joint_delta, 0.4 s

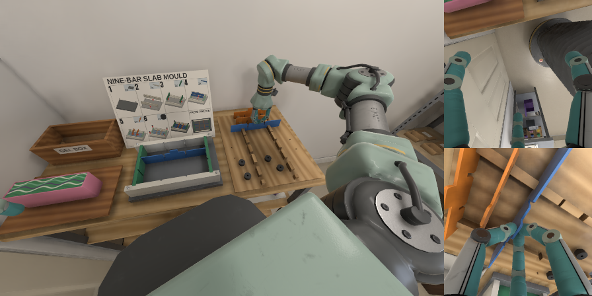R joints 93 63 -100 84 -118 100 9, 507 -454 70, 0 0 -100, -95 31 0, 1, tips 0 -11 147, 7 5 146, -5 4 147. L joints 129 65 -93 127 -105 133 -72, 315 301 299, 0 0 -100, 0 -100 0, 142, tips 0 82 147, 71 -41 147, -71 -41 147. Torso joints 360. Base. Head -28 50. Camera 93 -37 540, 56 -30 -77, -47 -88 0

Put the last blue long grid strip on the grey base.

R567500493508490575471504t500515492i483490488m518488487 L500500500500500500500500 B500500500
